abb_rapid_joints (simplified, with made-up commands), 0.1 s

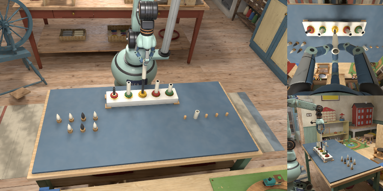R joints 4 -18 112 2 75 -64, 300 -14 280, 1 1 -100, 51 86 1, 16, tips 0 -15 146, 15 8 146, -14 8 146. Torso joints 162. Base. Camera 1191 -202 913, -71 16 -69, 16 99 6
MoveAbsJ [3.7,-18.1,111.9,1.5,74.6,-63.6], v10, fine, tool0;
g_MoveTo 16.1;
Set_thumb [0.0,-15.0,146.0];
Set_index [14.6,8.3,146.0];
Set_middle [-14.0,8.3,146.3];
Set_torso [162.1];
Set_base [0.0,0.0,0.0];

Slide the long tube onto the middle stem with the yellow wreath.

MoveAbsJ [3.7,-17.8,113.0,1.5,73.3,-63.6], v50, fine, tool0;
g_MoveTo 1.2;
Set_thumb [0.0,-5.4,141.2];
Set_index [0.8,0.3,138.2];
Set_middle [-0.3,1.3,139.4];
